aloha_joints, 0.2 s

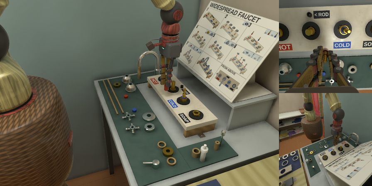R joints -19 23 29 88 -1 39 5, 589 187 131, 0 -1 -100, 24 -97 1, 11. Torso joints 253. Camera 398 -597 599, 8 83 -55, 100 -10 -1
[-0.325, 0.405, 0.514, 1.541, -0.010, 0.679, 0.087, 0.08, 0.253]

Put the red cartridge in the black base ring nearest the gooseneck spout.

[-0.398, 0.449, 0.488, 1.478, 0.002, 0.721, 0.151, 0.06, 0.253]
